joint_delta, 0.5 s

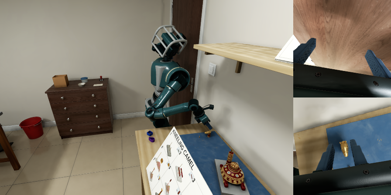R joints -48 11 71 139 -110 83 -24, 182 -471 105, 58 -5 -81, -8 -100 0, 36. L joints 142 -7 64 139 79 103 -129, 214 455 408, 82 16 -55, 17 -98 -3, 110. Torso joints 411. Base. Camera -394 -1270 733, 17 89 -41, 98 -20 -3

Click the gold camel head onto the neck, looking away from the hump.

R518503451473464478487500 L500501500500500500500500 B500500500
